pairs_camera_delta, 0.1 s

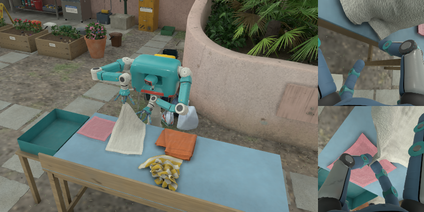R -282 -31 2001, -7 87 48, -29 45 -85, 1, tips 0 -7 122, 83 0 119, 0 8 122, -85 0 118. L -154 121 2171, -54 81 -24, -32 -46 -83, 35, tips 0 24 123, 96 0 109, 0 -25 123, -96 0 108. Base. Camera 2095, 5 -84 -54

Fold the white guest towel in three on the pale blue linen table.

R: position x=+0 y=+2 z=+3 grip=-1 thumb thumb_x=+0 thumb_y=+11 thumb_z=-7 index index_x=+1 index_y=+0 index_z=-2 middle middle_x=+0 middle_y=-16 middle_z=-10 ring ring_x=+0 ring_y=+0 ring_z=+0 | L: position x=+0 y=+0 z=+0 grip=+1 thumb thumb_x=+0 thumb_y=+0 thumb_z=+0 index index_x=+0 index_y=+0 index_z=+0 middle middle_x=+0 middle_y=+0 middle_z=+0 ring ring_x=+0 ring_y=+0 ring_z=+1 | base forward=+0 left=+0 turn_left=+0.0
